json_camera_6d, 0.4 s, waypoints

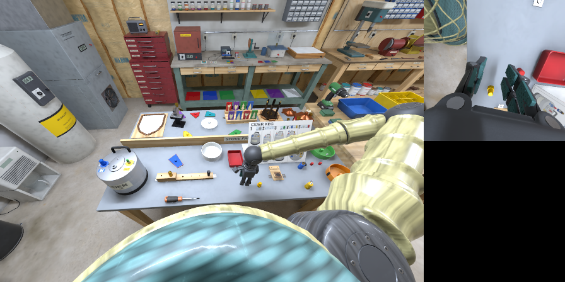R 186 217 809, -1 66 75, 9 -74 66, 42. Base. Head -20 48. Camera 860, 0 -67 -74
{"arm": {"position": [0.186, 0.217, 0.809], "rotation": [-0.996, -0.070, 0.052, 0.087, -0.744, 0.663], "gripper": 0.042}, "base": [0.000, 0.000, 0.000], "head": [-0.348, 0.839]}

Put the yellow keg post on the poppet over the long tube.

{"arm": {"position": [0.291, 0.240, 0.829], "rotation": [-0.985, 0.126, -0.116, -0.171, -0.738, 0.653], "gripper": 0.042}, "base": [0.000, 0.000, 0.000], "head": [-0.346, 0.838]}
